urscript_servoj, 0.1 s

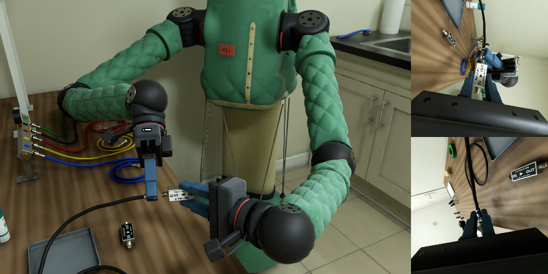R joints 70 24 -63 94 -139 65 127, 963 47 133, 71 36 -61, -55 -28 -79, 12. L joints 57 16 -23 58 -63 101 13, 944 112 132, -35 -93 -10, -12 -6 99, 24. Torso joints 551. Camera 1457 336 534, -84 -30 -45, -33 94 -1
servoj([1.2212, 0.4244, -1.1049, 1.6408, -2.4238, 1.1342, 2.2243]) # right
rq_move(228) # right
servoj([1.0027, 0.2782, -0.4039, 1.0169, -1.0926, 1.7670, 0.2294]) # left
rq_move(200) # left
set_torso([0.551])

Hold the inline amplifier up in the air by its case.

servoj([1.2226, 0.4225, -1.1048, 1.6405, -2.4246, 1.1362, 2.2249]) # right
rq_move(255) # right
rq_move(254) # left
